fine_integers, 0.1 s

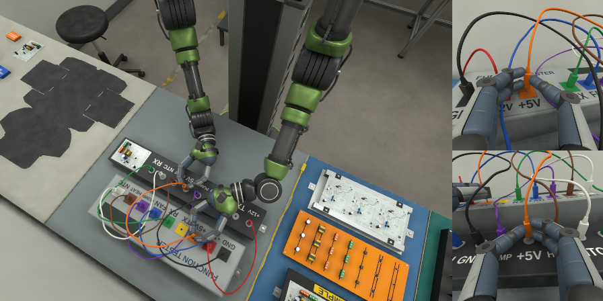R 480 16 63, 100 0 -8, 0 -100 0, 5, tips 0 -10 143, 12 12 146, -12 12 146. L 596 130 116, 97 -21 -8, -22 -98 -5, 5, tips 0 11 143, 12 -12 146, -12 -11 146. Base. Camera 612 238 796, -37 -21 -91, -47 88 -1
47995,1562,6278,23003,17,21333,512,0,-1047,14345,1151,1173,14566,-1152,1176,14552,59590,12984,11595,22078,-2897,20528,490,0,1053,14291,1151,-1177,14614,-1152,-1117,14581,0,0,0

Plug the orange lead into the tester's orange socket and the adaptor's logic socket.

47953,1498,4651,23049,27,21264,0,0,1663,12747,1152,-1585,12990,-1151,-1715,12869,59475,12989,9860,22155,-2884,20446,0,0,-1931,12404,1151,1551,13196,-1151,1494,13182,-4,-4,0
